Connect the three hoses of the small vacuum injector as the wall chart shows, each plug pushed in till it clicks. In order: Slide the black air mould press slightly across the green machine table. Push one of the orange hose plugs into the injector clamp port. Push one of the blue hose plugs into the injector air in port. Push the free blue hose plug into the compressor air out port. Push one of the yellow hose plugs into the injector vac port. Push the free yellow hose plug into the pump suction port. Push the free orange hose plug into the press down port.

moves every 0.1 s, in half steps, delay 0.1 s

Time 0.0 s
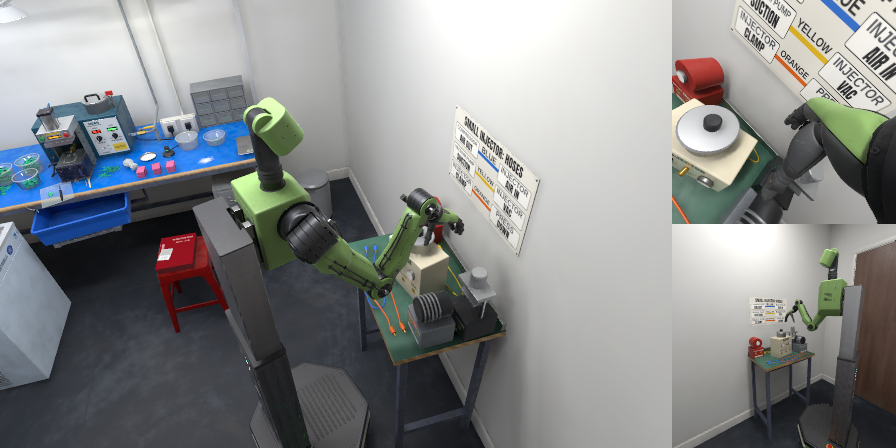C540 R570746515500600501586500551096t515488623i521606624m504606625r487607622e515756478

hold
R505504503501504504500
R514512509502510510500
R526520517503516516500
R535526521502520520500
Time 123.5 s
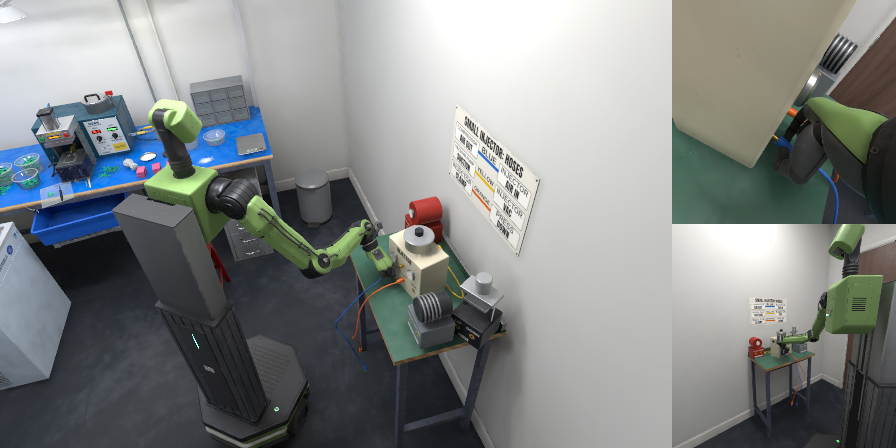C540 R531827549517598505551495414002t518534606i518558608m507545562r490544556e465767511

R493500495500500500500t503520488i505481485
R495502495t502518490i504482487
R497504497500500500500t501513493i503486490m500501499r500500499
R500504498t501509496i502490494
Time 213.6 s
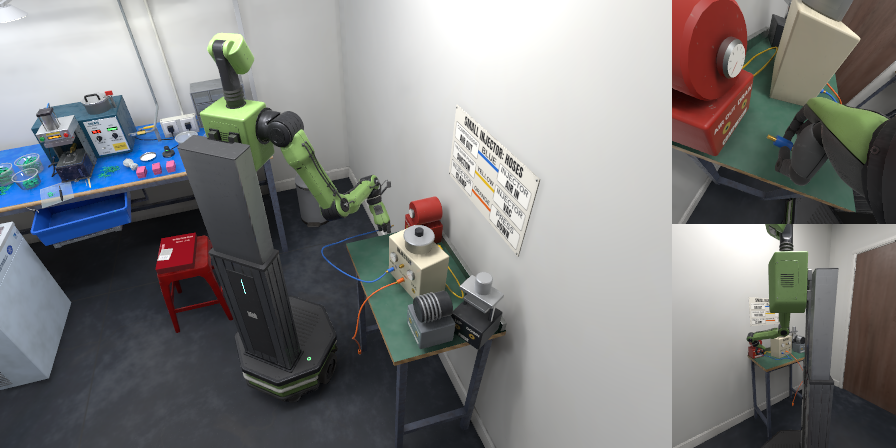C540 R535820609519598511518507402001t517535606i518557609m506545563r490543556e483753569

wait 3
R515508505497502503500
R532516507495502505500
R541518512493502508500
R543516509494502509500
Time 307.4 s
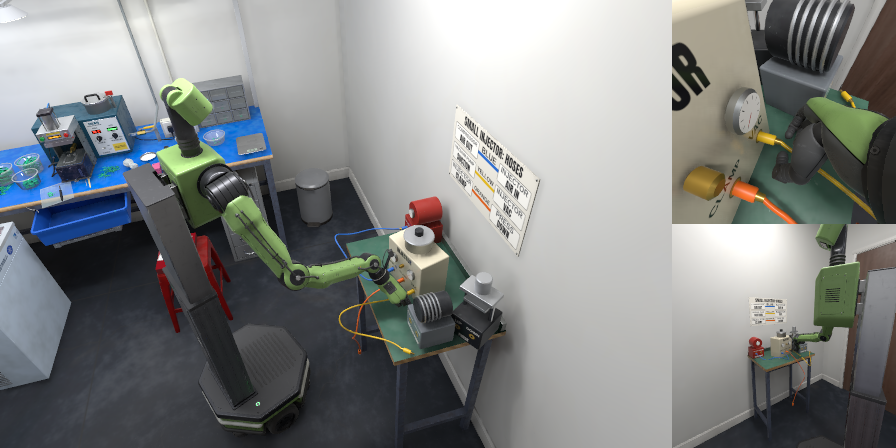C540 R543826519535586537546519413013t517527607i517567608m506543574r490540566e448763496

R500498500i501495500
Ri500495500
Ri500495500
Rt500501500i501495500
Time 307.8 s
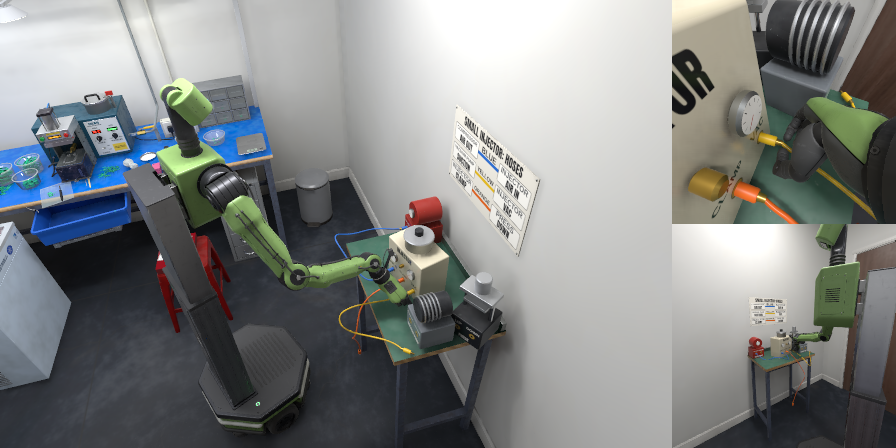C540 R544825519535586537546519413005t518532607i518561608m506543574r490540566e448763496

Rt500503500i501495500
Rt500504500i501495500
Ri500499500
Rt500503499
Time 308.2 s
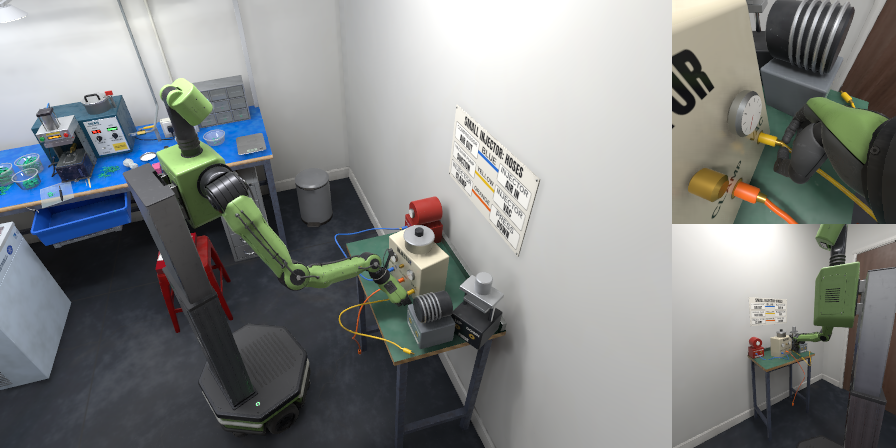C540 R544825519535586537546519413000t518535607i519555609m506543574r490540566e448763496

Rt500504499
Rt500504499
Rt500505499
Rt500505499
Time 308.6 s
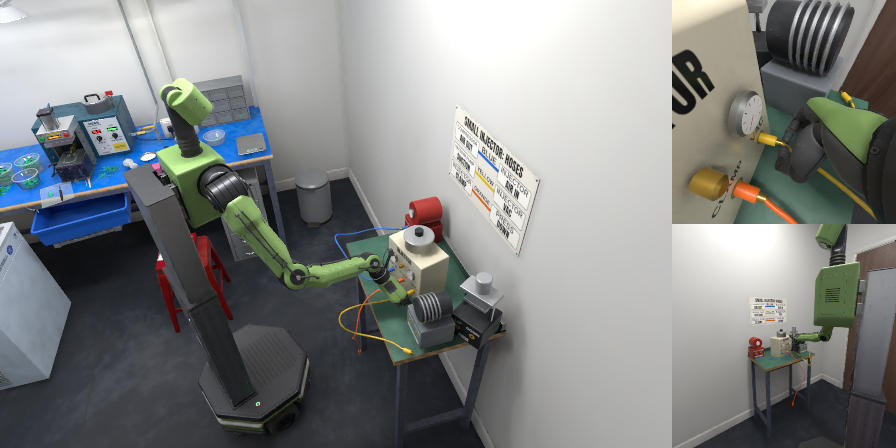C540 R544825519535586537546519413000t517537607i519557609m506544574r490540566e448763496

Rt501503497i501495497
Rt502509494i502489494m500500497r500500498
Rt502512493i502487493r500500497
Rm500500497r500500497
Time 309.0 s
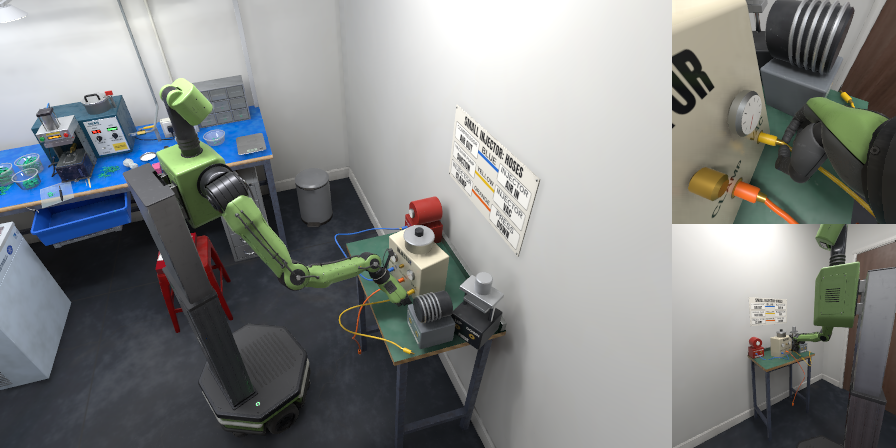C540 R544825519535586537546519413000t518538606i519556608m506544574r490541565e448763496

Rt501513492i501487492m500500497r500500497
R503498503t502516490i502485490m500500497r500500497
R505500505t502518488i502483488m500500497
R508498507t503520486i504481486m500500497r500501497
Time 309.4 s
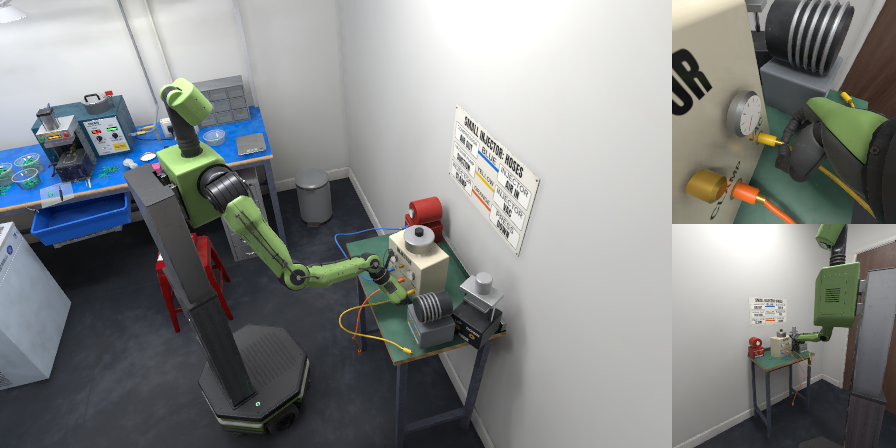C540 R544825519535586537546519413000t518539606i520555608m506544569r490541561e448763496

R512496508t504522484i505479485m500500497
Rt504523483i505479484m500500497r500501497
Rm500500497
Rm500501498r500501498
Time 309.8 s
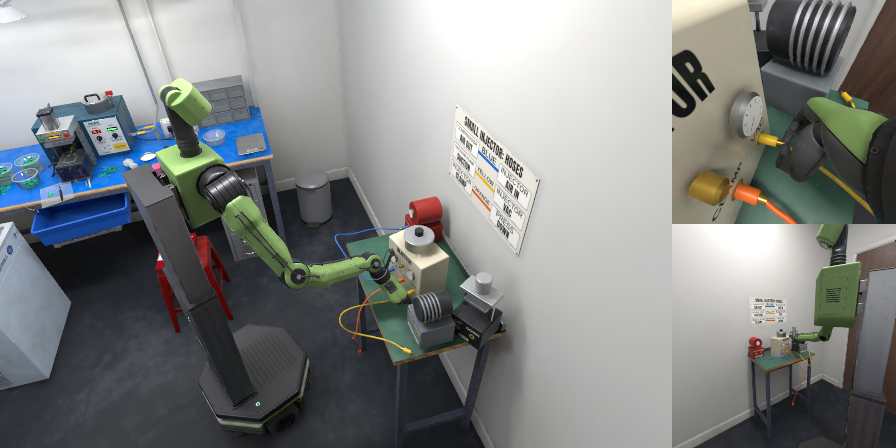C540 R544825519534586537545519413000t517539606i519554607m506544565r490542558e448763497

R509496506m500501498
Rr500501499
hold
hold
hold
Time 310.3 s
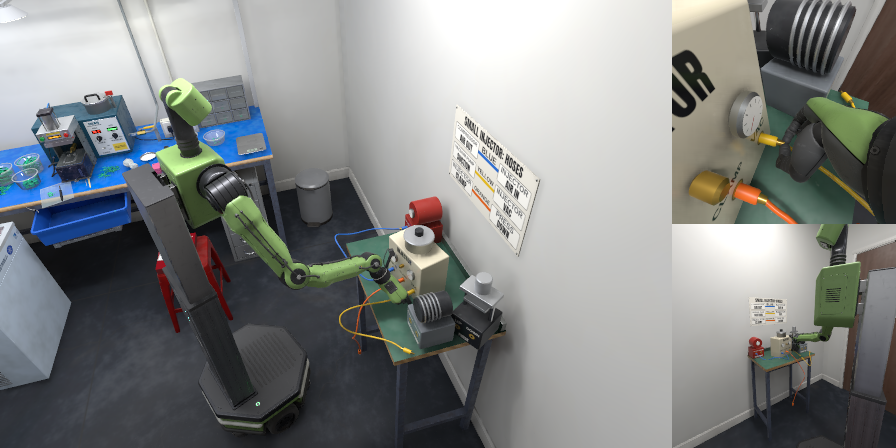C540 R544825519535586537545519413000t517539606i519554607m506545563r490543556e448763496

R512494510t504522484
R515492511
R517492513
R519492512
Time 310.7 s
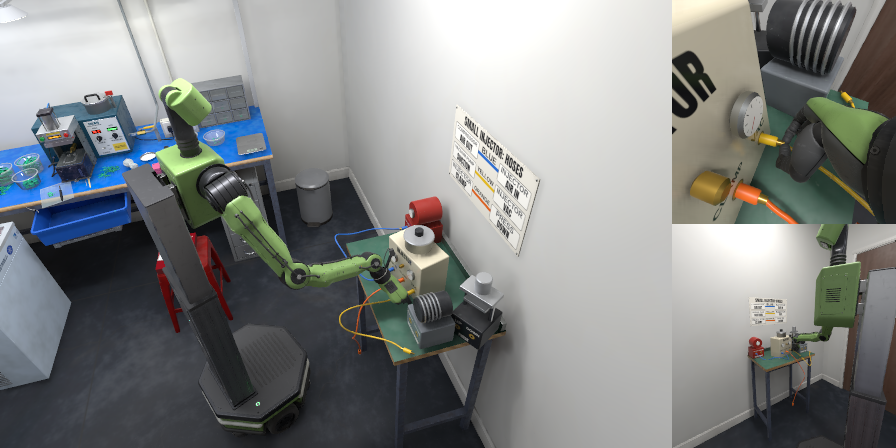C540 R544825519534586537545519413000t517539606i519554607m506545563r490543556e449763497

hold
hold
R517492515
R517494515
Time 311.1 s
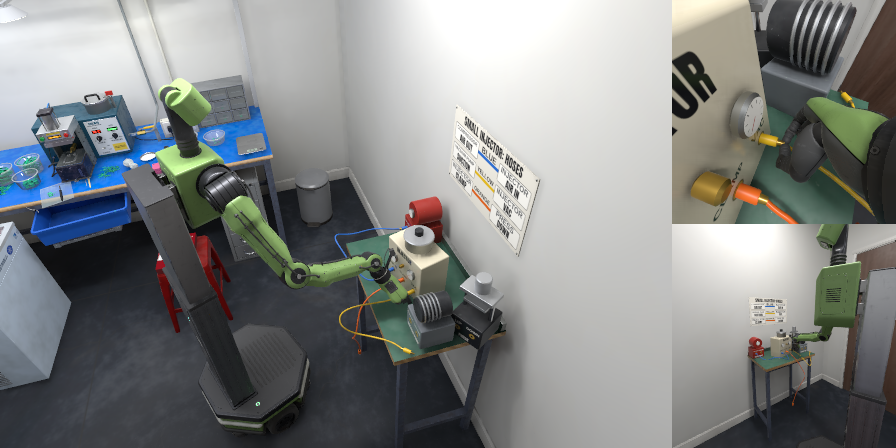C540 R544825519534586537545519413000t517539606i519554607m506545563r490543556e449763497

hold
R517494513
hold
hold
hold
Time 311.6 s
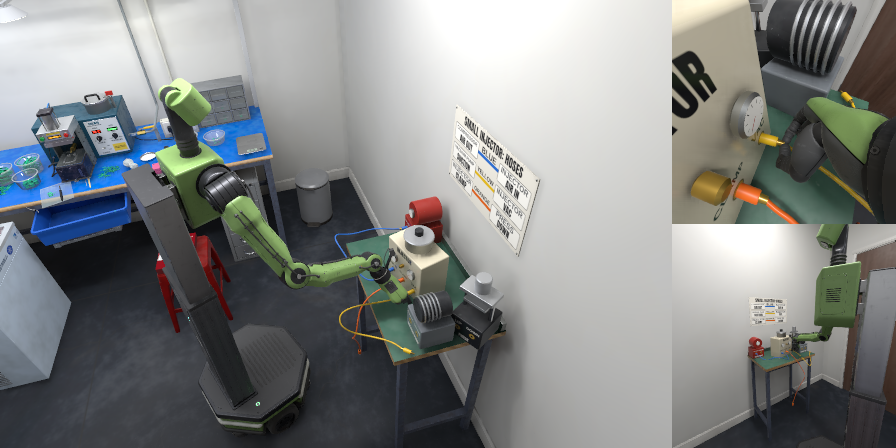C540 R544825519534586537545520413000t517539606i519555607m506545563r490543556e449763497

hold
R519492512
hold
hold
hold
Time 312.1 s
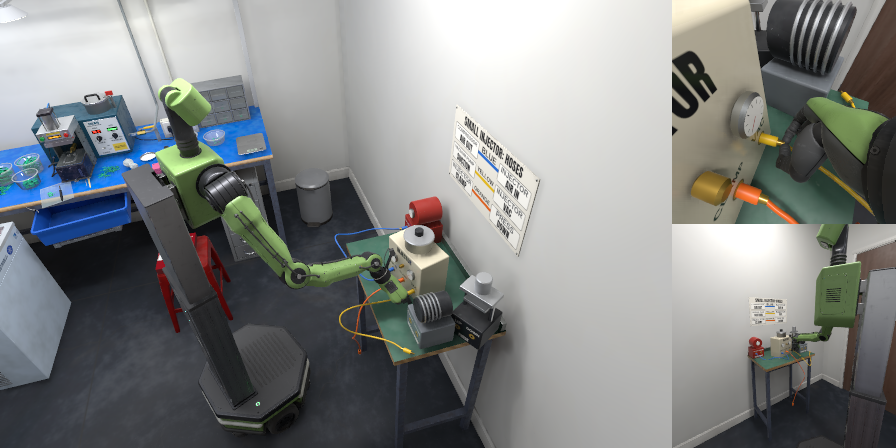C540 R544825519534586537545519413000t517539606i519554607m506545563r490543556e449763497

R517494511
R515494511
R516494509
R520494508
R521492510
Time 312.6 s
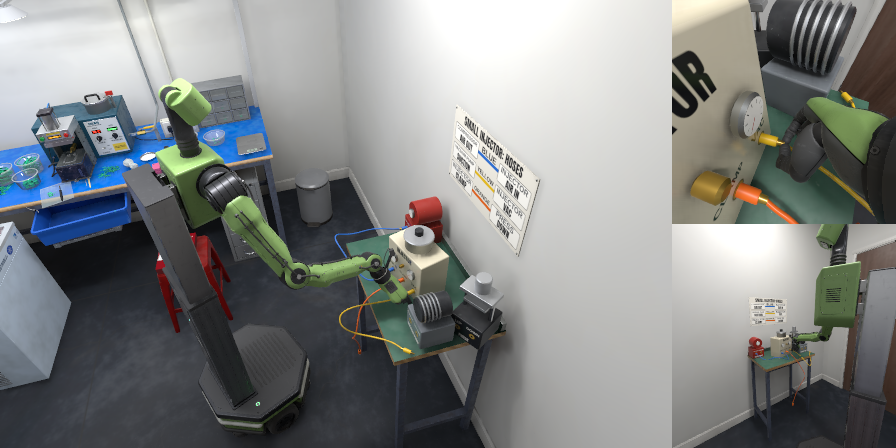C540 R544825519534586537545519413000t517539606i519554607m506545563r490543556e449763497

R519490512
R517490515
R516492517
R516494517502498500500
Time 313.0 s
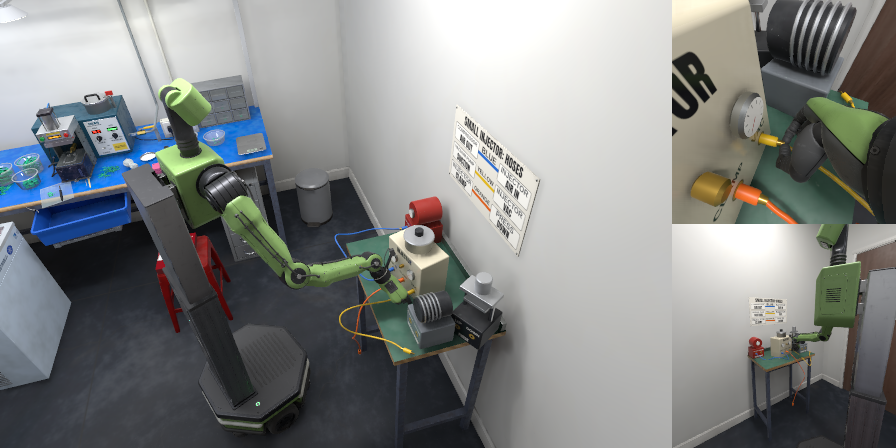C540 R544825519534586537545519413000t517539606i519554607m506545563r490543556e449763497

R516496517
R515498515
R517498513
R519498510
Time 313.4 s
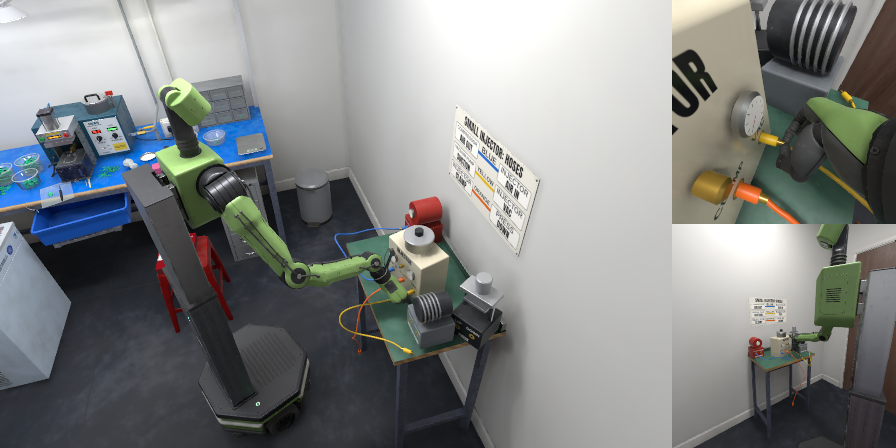C540 R544825519534586537545520413000t517540606i519555607m506545563r490543556e449763497

R518496508
R519494510i505479485
hold
R517492513
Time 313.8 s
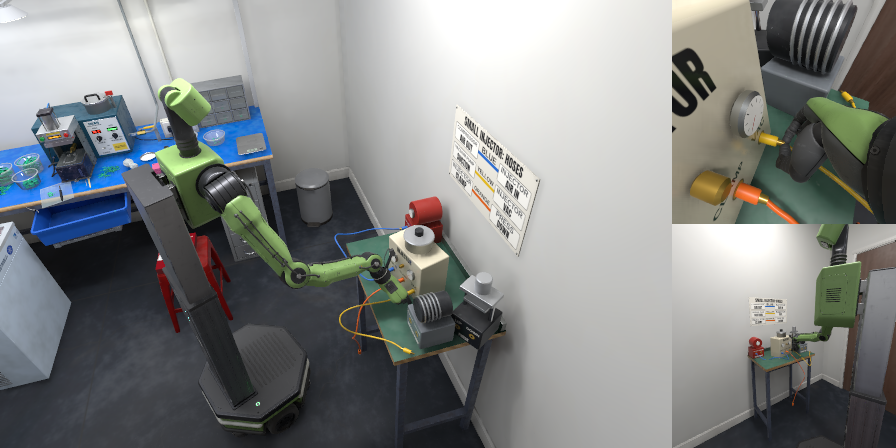C540 R544825519534586537545520413000t517539605i519554607m506545563r490543556e449763497

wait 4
R517494511
R516494509
R518494508500498498500
R522494508
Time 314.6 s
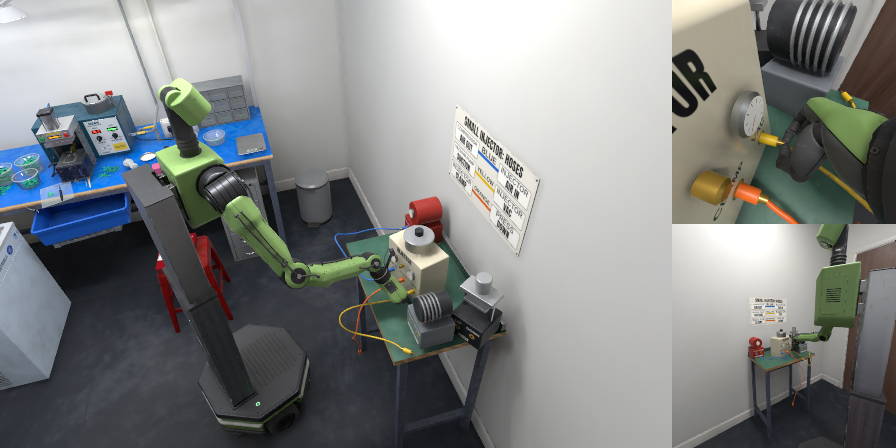C540 R544825519534586537545519413000t517539606i519554607m506545563r490543556e449763497

R520492508
R519488510
R519490514
R518490517
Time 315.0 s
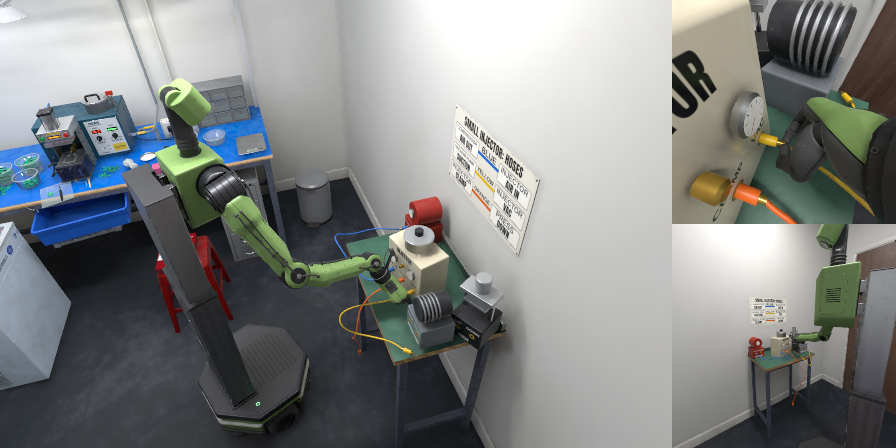C540 R544825519534587537545519413000t517539606i519554607m506545562r490543556e449763497

R516492519
R516496517502498500500
R515500515
R517500513
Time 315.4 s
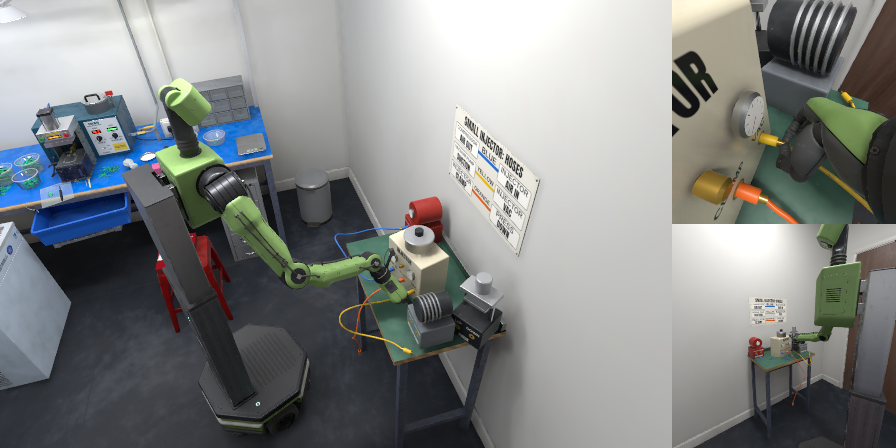C540 R544825519534586537545520413000t517539606i519555607m506545562r490543556e449763497

R519500510
R520498508
R518496508
R519494510
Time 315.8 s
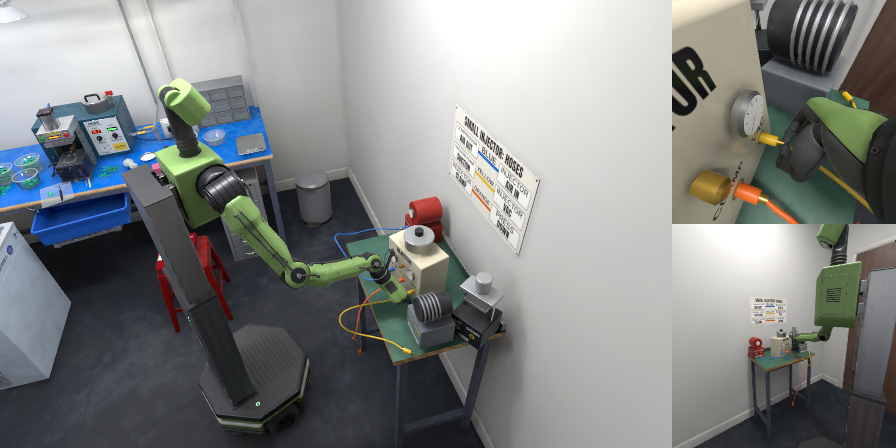C540 R544826519534586537545520413000t517539605i519554607m506545562r490543556e449763498

R519492512
hold
hold
R519494512502498498500
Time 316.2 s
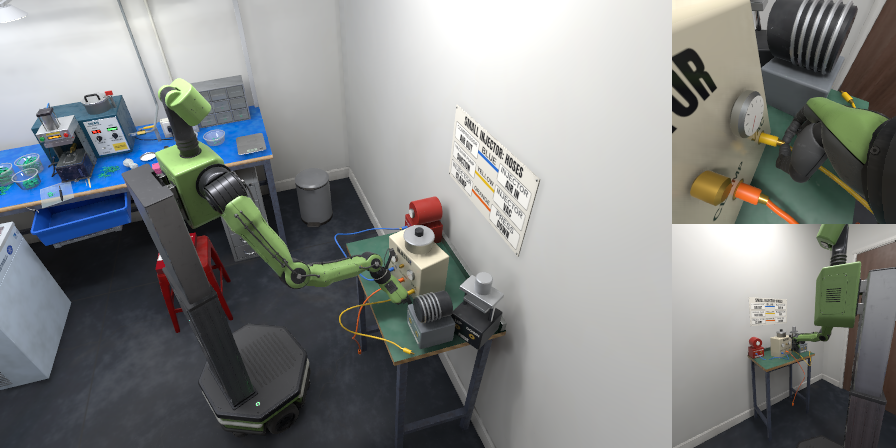C540 R544825519534586537545519413000t517539606i519554607m506545562r490543556e449763497

hold
hold
hold
R517494511
R516496509
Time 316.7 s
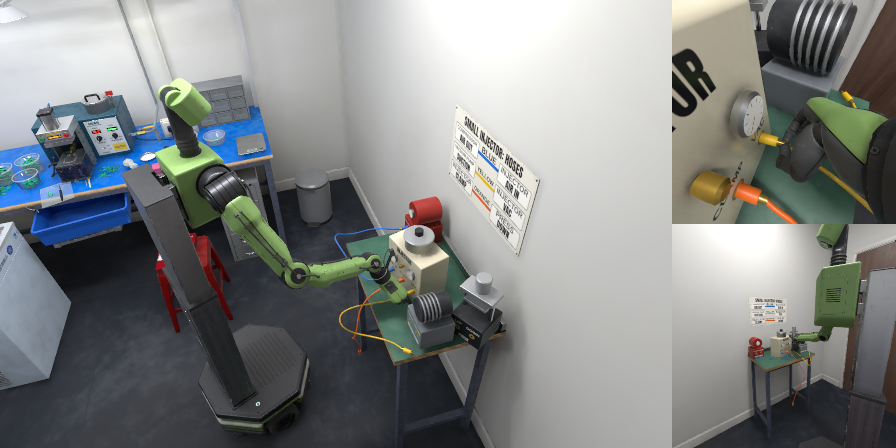C540 R544825519534586537546519413000t517539606i519554607m506545562r490543556e449763497

R518496508
R522496506
R522492508
R521490510
R519490514
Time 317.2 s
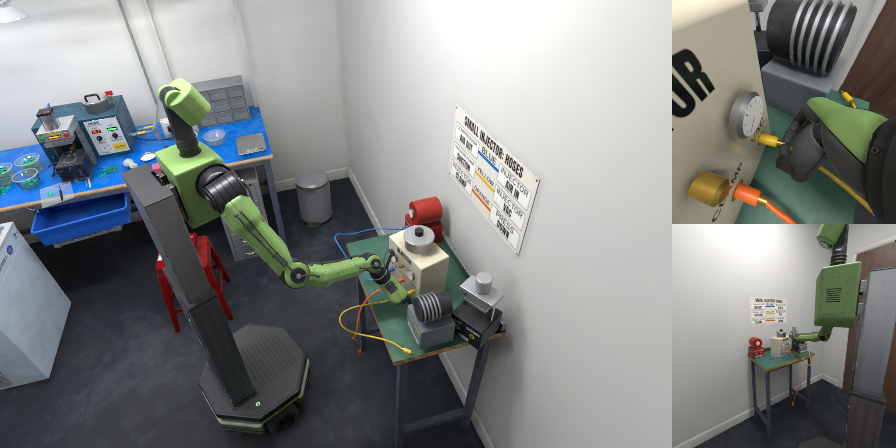C540 R544825519535586537546519413000t517539606i519554607m506545562r490543556e449763497

R516490519
R516494519
R516498519502498500500
R516502517
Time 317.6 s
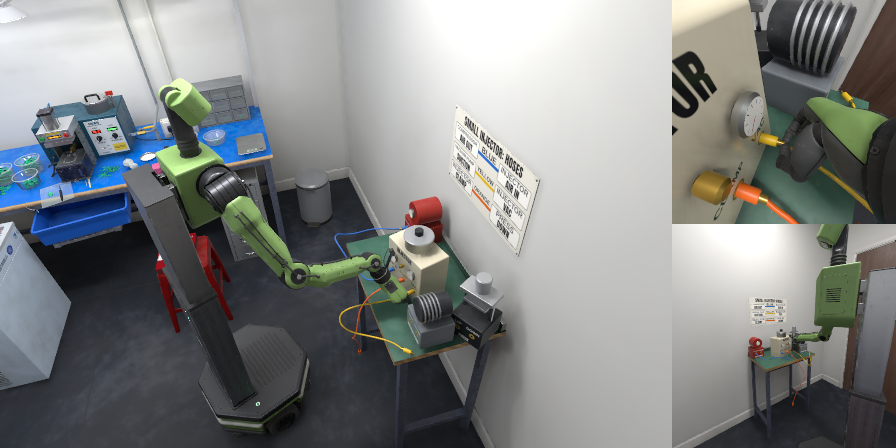C540 R544825519534586537545520413000t517539606i519555607m506545562r490543556e449763497

R517502513
R519502510
R520500508
R520496508
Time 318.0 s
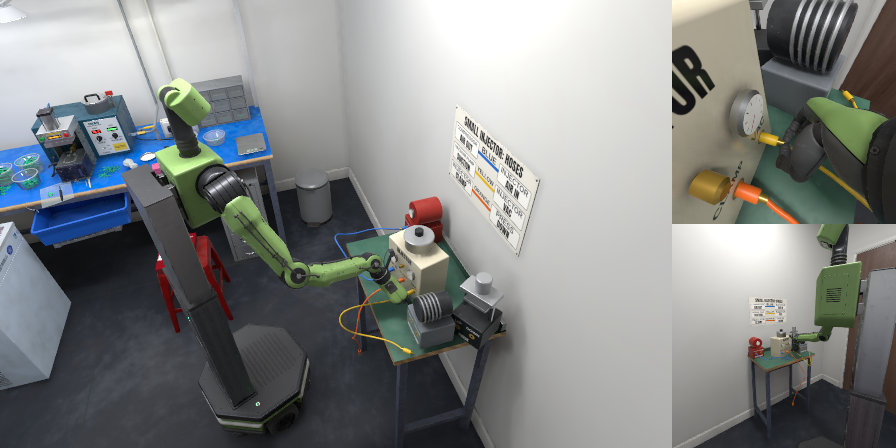C540 R544826519534586538545520413000t517539605i519554606m506545562r490543556e449763498

R519494510
R519494512
hold
hold
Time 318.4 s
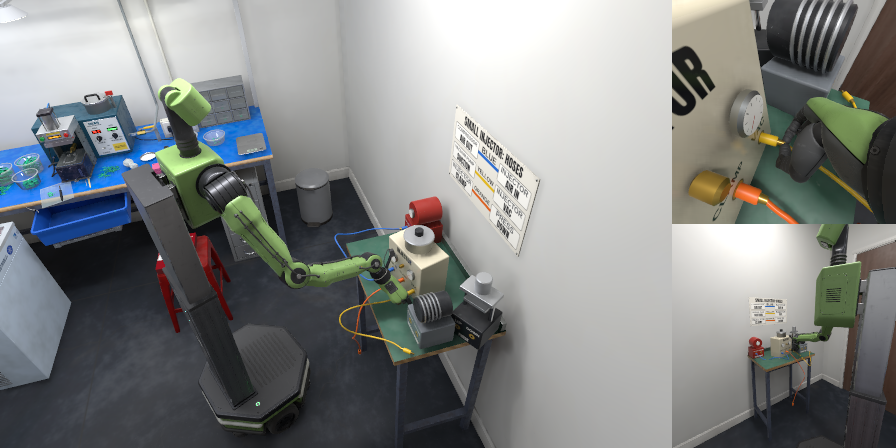C540 R544826519534586537545520413000t517539605i519554607m506545562r490543556e449763497

hold
hold
hold
hold
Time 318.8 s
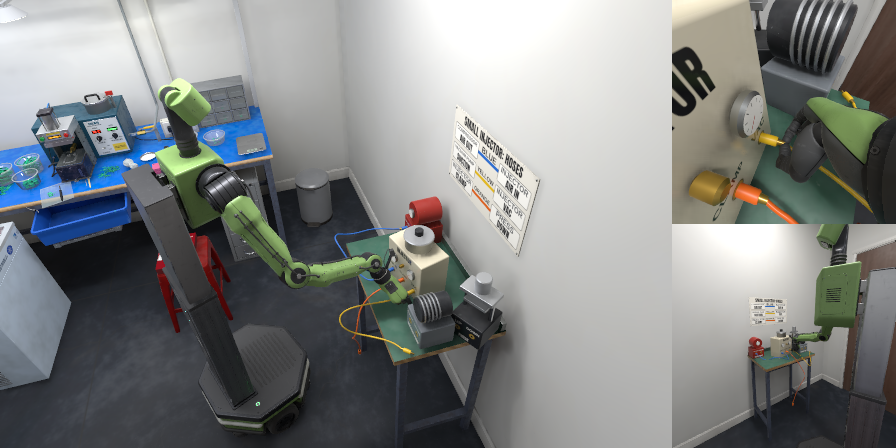C540 R544826519534586537545520413000t517539605i519554607m506545562r490543556e449763497

R517496511
R512496508
R509498506500500500500
R507498505500500500500
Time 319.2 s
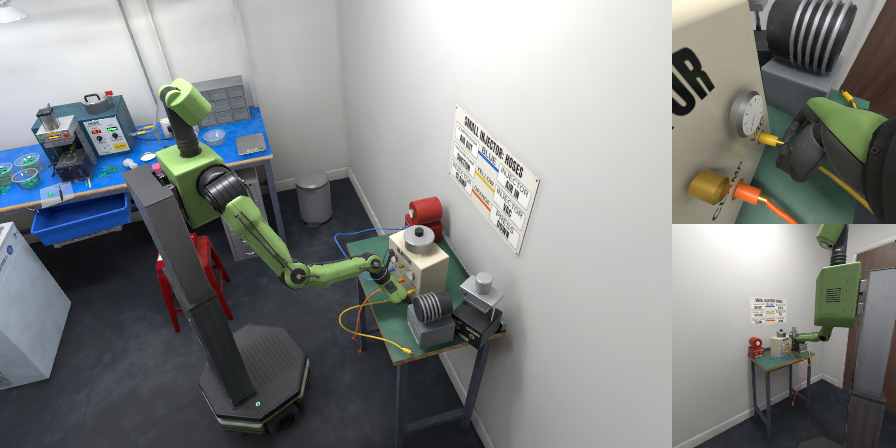C540 R544825519535586537546519413000t517539605i519554607m506545562r490543556e449763497

R502500502
R500500500
R498500500
R498500500
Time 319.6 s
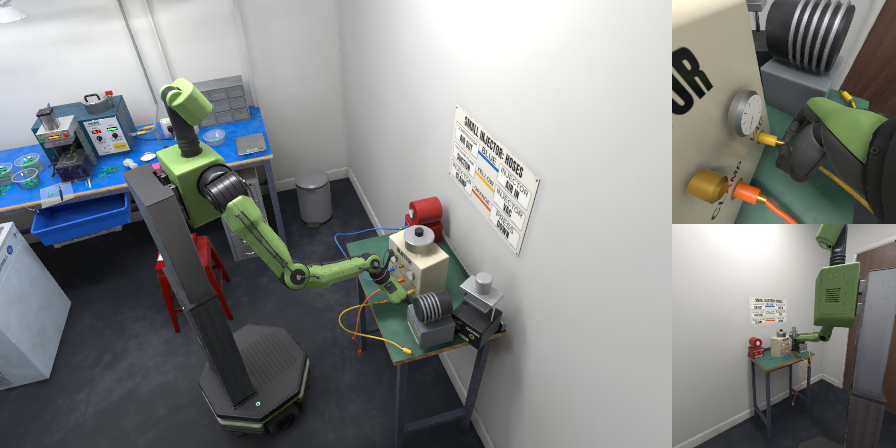C540 R544825519535586537545519413000t518539606i519554607m506545562r490543556e448763496

hold
hold
R498500498
hold
hold
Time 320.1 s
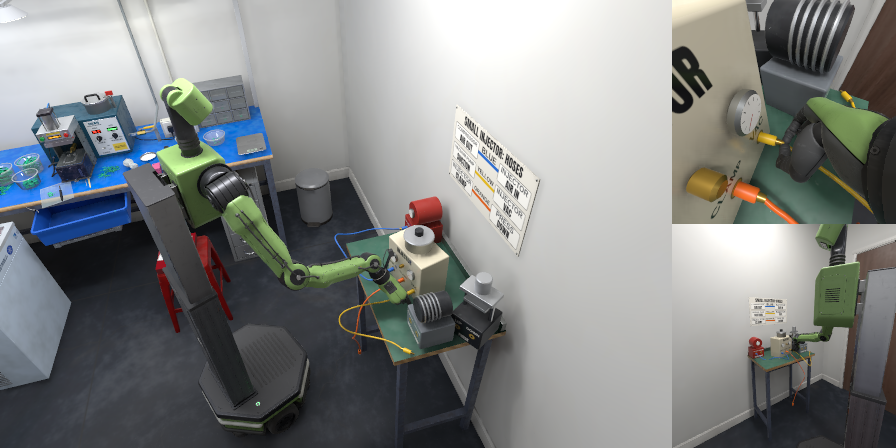C540 R543825519535586537546519413000t518539606i519554607m506545562r490543556e448763496

Rt503521486i504481487
Rt503518488i504483489
Rt502516490i503485491m500500501r500500501
R500500500t502517489i503484490m500500502
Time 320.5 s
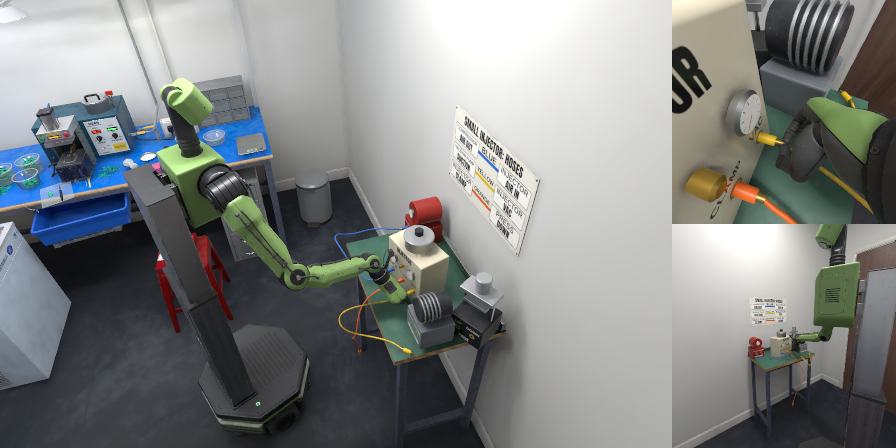C540 R543825519535586537545519413000t517539606i519554607m506545562r490543556e448763496

Rt503518488i504484489r500499502
hold
Rt502511493i502490493m500500502r500499503
Rt500499498i500503498m500498504r500499505
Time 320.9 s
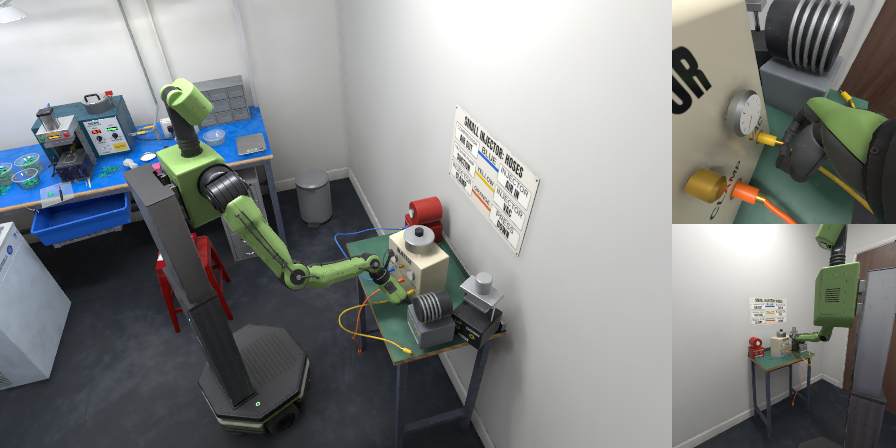C540 R544825519535586537545519413000t518539606i519554607m507545565r490542558e448763496

Rt500489500i499512500m500499508r500499506
Rt500486502i498514501m500498505r500499506
Rt499487502i498511501m500501506r500499504
Rt499495500i499504500
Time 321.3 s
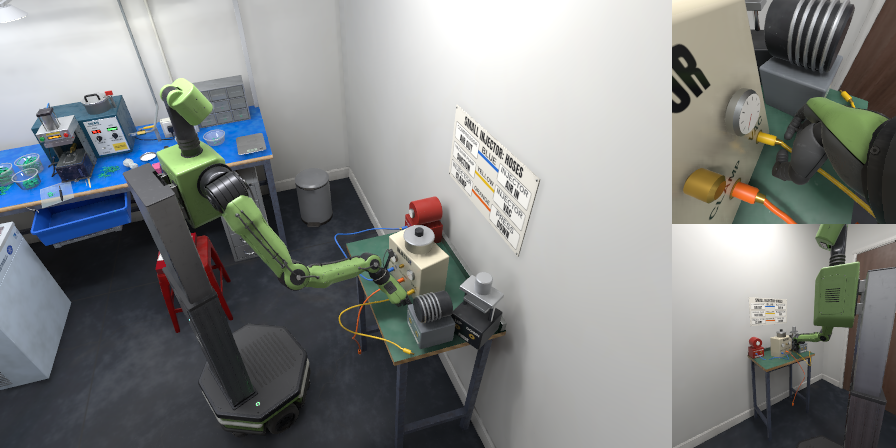C540 R543826519535586537545519413012t518527607i518566608m507543572r490541565e448763496

Rt500500499
R500498500t500502499i500499500
R502488498498498498500
R501474494495498497500
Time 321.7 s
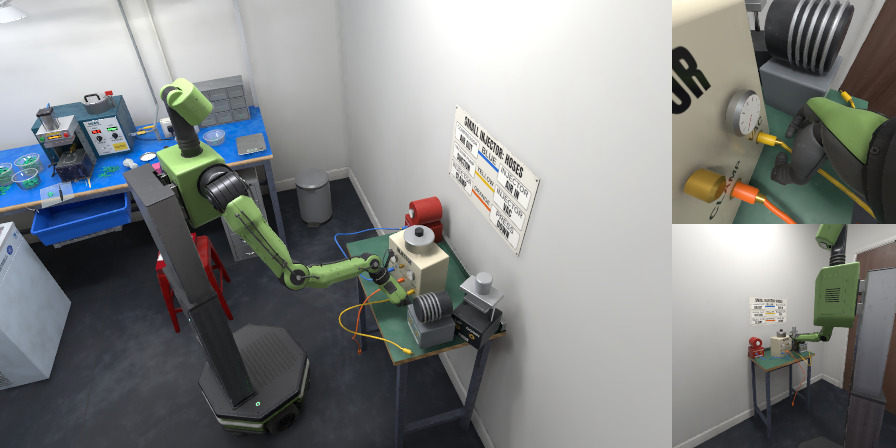C540 R543825518535586537546519413015t517526606i517568607m507544575r490540566e448763496

R498462492495500497500
R494454491496504499500
R487444488496514501500
R480440484497524503500
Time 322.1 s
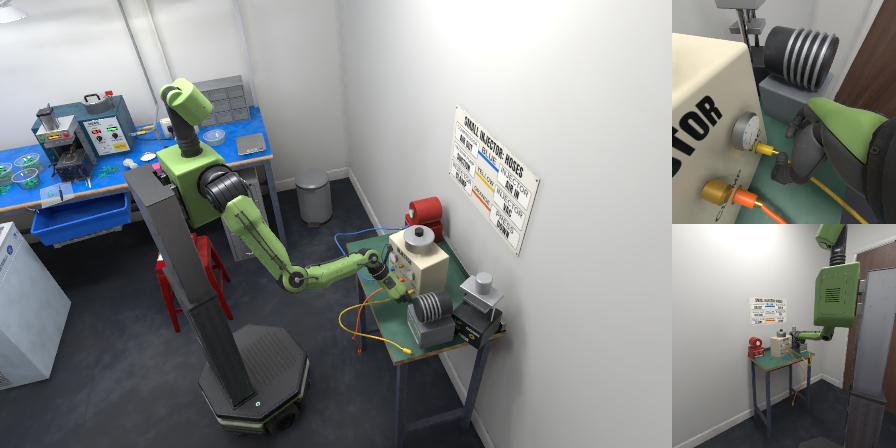C540 R543816516537587533544515412015t517526606i517568607m507544575r490540566e447762491

R476444472497530503500
R478452456494532501500
R483464440492534500500
R487474427491534498500
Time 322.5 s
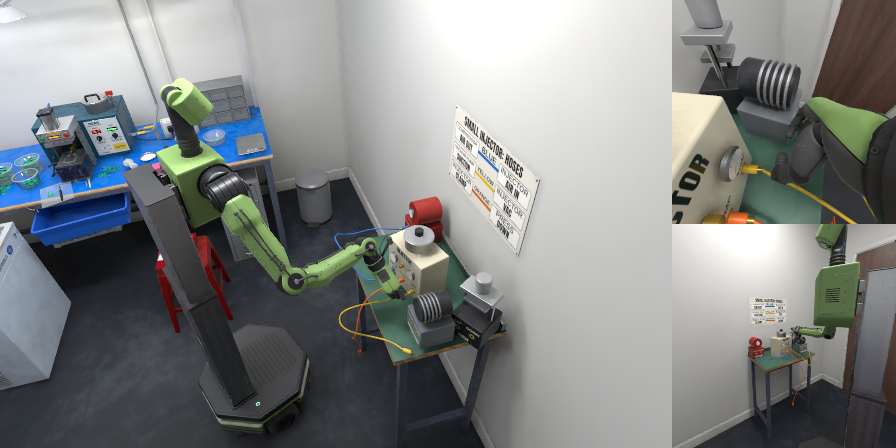C540 R538805508542588521524512404015t517526606i517568607m507544575r490540566e447759486

R493478418489534496500
R498478413489532494500
R499482410488530492500
R501488406488528492500
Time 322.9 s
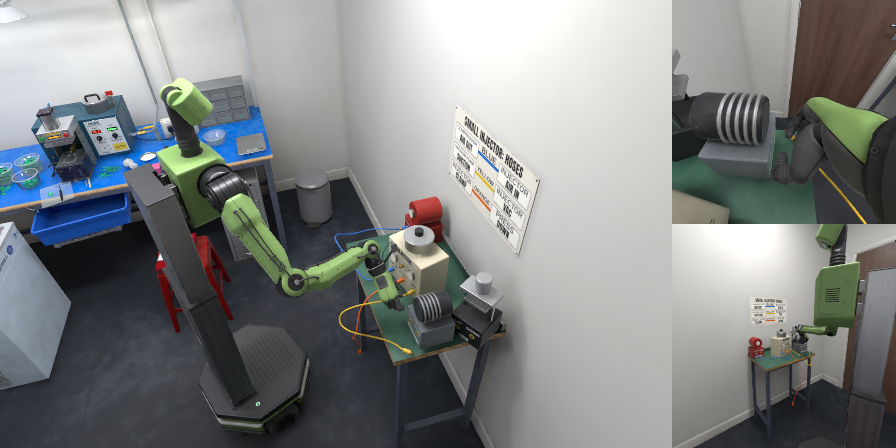C540 R538801490549587504500505400015t517526606i517568607m507544575r490540566e449754480

R502488403486526493500
R503488407488524492500
R501490426491520494500
R499492445493514495500
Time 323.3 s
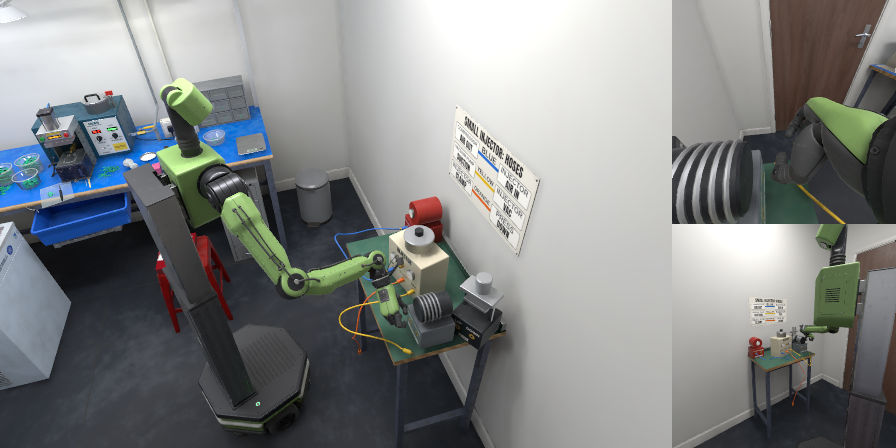C540 R539798470553584487481497402015t517526606i517568607m507544575r490540566e450749474

R498496470
R500498490498502498500
hold
hold
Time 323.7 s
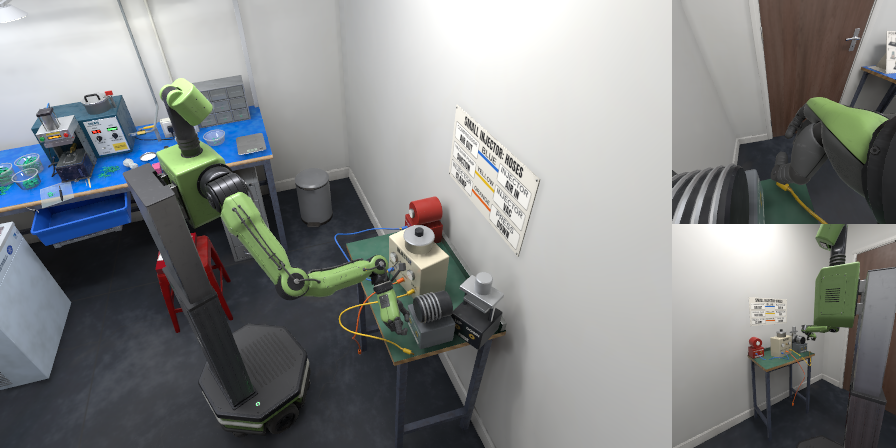C540 R539798464553583483477495403015t517526606i517568607m507544575r490540566e451747472

hold
R498506502e500508500
R498520502e500522500
R500536500e500538500
R502548500e500546502
R502558502e498550502
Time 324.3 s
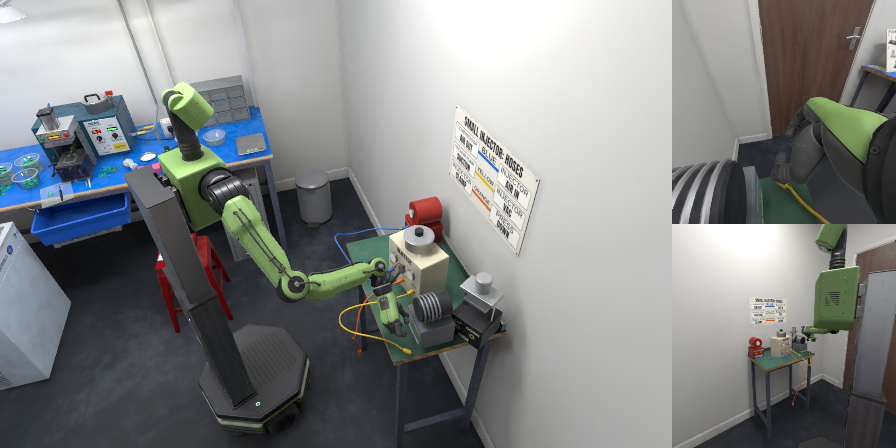C540 R538802464553583483477495403015t517526606i517568607m507544575r490540566e451752472

R500558502e499550504
R500550502e498546500
R500546502e500544500
R500544502e500544500
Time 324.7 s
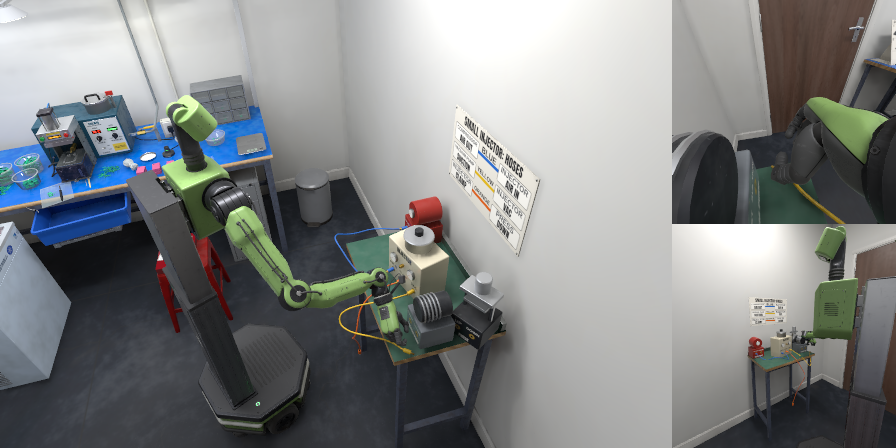C540 R538814464553583483477495403015t517526606i517568607m507544575r490540566e451762472

R500544502e500544500
R500542500e500544500
R500534500e502542498
R500520502
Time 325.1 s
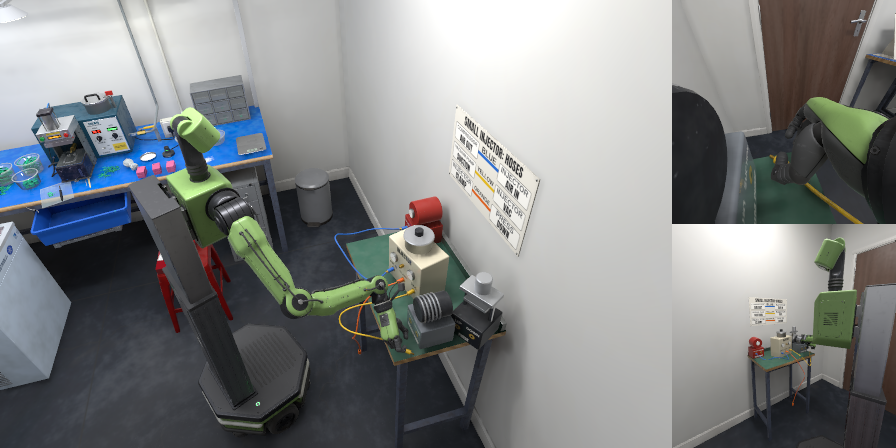C540 R538823464553583483477495403015t517526606i517568607m507544575r490540566e451772472

R500506502
hold
hold
hold
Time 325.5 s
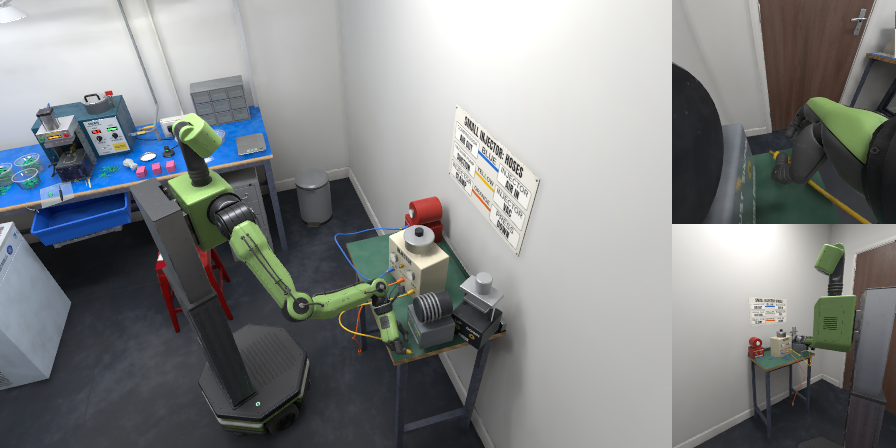C540 R539825465553583483477495403015t517526606i517568607m507544575r490540566e451775472

hold
R504514499503502497500
R506524499507502492500
R508530498508504490500
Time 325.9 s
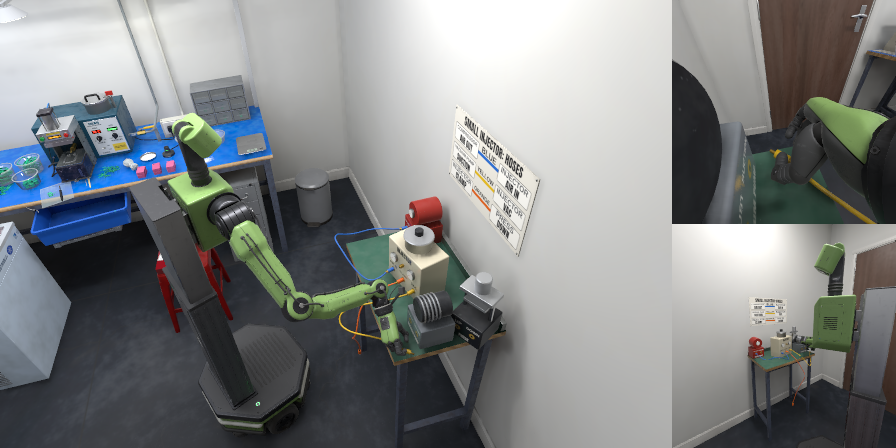C540 R539828464554582484476497403015t517526606i517568607m507544575r490540566e451776472

R506530499509504492500
R504530501508502498500
R500528502505500503500
R500522500501500506500
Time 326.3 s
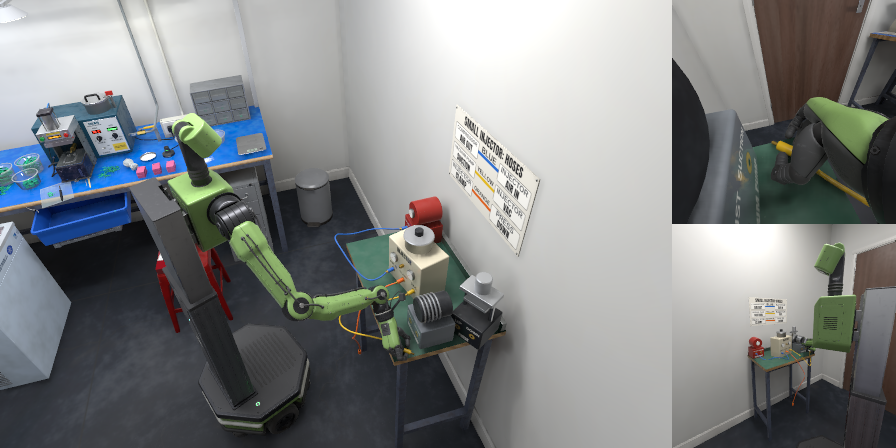C540 R540834464557581488474504403015t517526606i517568607m507544575r490540566e451778475

R500514500501500506500
hold
R500510500
Rt500504500i500495500
